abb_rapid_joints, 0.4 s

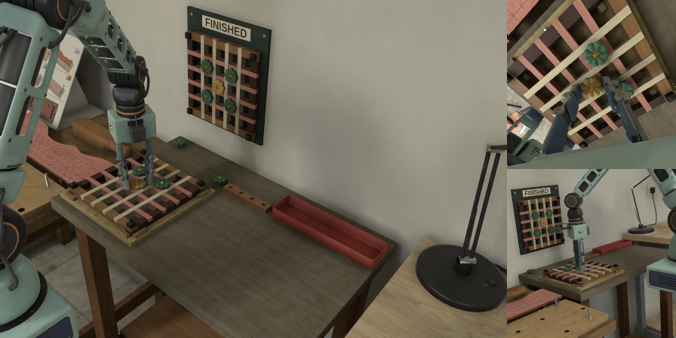R joints -4 26 21 111 -13 45 -35, 451 162 52, 0 0 -100, 92 -39 0, 44. Torso joints 320. Base. Camera -151 -636 725, 67 50 -55, 62 -78 5
MoveAbsJ [-3.7,26.3,21.2,110.7,-13.1,45.5,-34.8], vmax, fine, tool0;
g_MoveTo 44.5;
Set_torso [320.4];
Set_base [0.0,0.0,0.0];

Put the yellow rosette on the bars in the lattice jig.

MoveAbsJ [-3.1,25.0,21.6,110.0,-12.4,47.4,-35.6], vmax, fine, tool0;
g_MoveTo 48.5;
Set_base [0.2,0.2,0.0];
